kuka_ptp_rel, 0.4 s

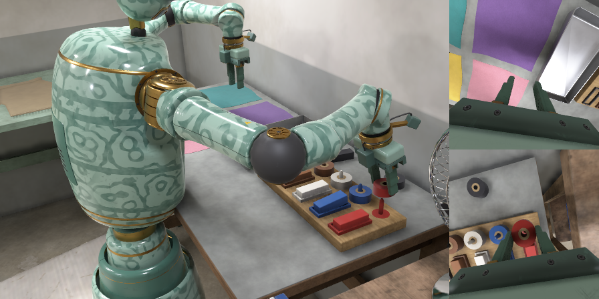R joints 87 78 -77 104 107 -91 53, 504 -446 111, 25 -1 -97, 1 -100 1, 45. L joints 117 48 -97 119 -114 108 -137, 440 195 183, 0 0 -100, 13 -99 0, 41. Torso joints 255. Base. Camera -157 -1151 689, 33 83 -45, 91 -40 -8

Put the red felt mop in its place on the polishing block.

R: PTP_REL {A1 -0.44, A2 0.66, A3 -0.10, A4 0.83, A5 -0.41, A6 0.66, A7 0.00}
R: GRIP(39.3)
L: PTP_REL {A1 0.02, A2 0.00, A3 0.01, A4 0.06, A5 0.00, A6 0.01, A7 0.05}
